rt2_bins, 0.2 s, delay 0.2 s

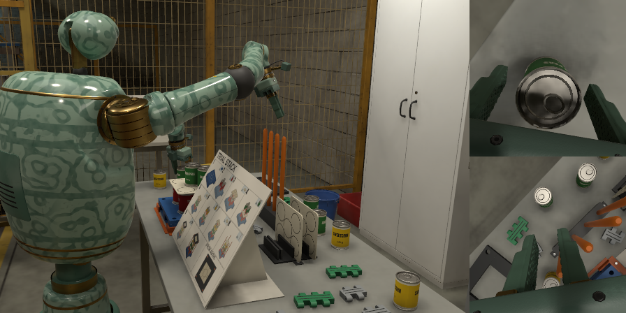R 635 -226 357, 21 -37 -91, -88 -48 -1, 22. L 646 287 46, 21 0 -98, -1 -100 0, 82. Base. Camera -536 -1136 563, 70 67 -23, 69 -72 1

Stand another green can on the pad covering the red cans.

0 128 128 128 128 128 128 204 128 128 128 128 128 128 142 128 128 128
